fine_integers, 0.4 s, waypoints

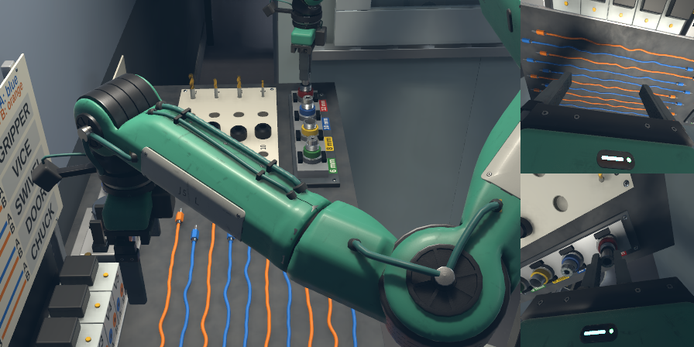R 381 -501 964, 0 0 -100, -25 -97 0, 21. L 619 295 1117, 0 0 -100, 0 -100 0, 110. Base. Camera 456 890 1676, 2 -81 -59, -100 -1 -2
38079,-50124,96355,31154,-3969,51,2103,61892,29525,111724,-31412,0,34,11000,0,0,0

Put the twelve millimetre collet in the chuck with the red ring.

38064,-50199,95411,31144,-3966,86,1022,61877,29527,111732,-31413,0,37,11000,1,-2,-3
